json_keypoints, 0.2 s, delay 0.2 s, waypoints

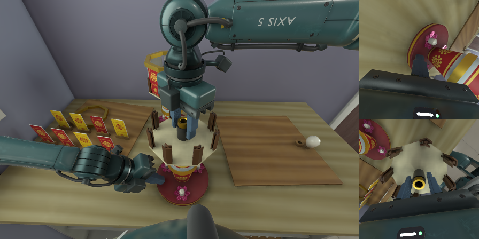R 363 28 238, 1 0 -100, -67 -74 0, 39. L 334 94 35, 27 -59 -76, 31 -70 65, 0. Base. Head 6 41. Camera 112 9 483, 75 8 -66, 11 -99 0
{"right": {"points": [361.8, 28.4, 358.3, 382.5, 49.9, 238.3, 342.7, 6.3, 238.2]}, "left": {"points": [301.0, 164.9, 126.3, 336.8, 87.4, 41.5, 330.6, 101.3, 28.5]}, "base": [0.0, 0.0, 0.000], "head": [0.110, 0.722]}

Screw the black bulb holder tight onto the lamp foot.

{"right": {"points": [362.2, 29.2, 357.3, 363.1, 51.1, 237.2, 363.6, 6.1, 237.4]}, "left": {"points": [301.3, 163.3, 122.6, 337.0, 87.2, 36.4, 330.5, 101.3, 23.7]}, "base": [0.0, 0.2, -0.001], "head": [0.109, 0.722]}
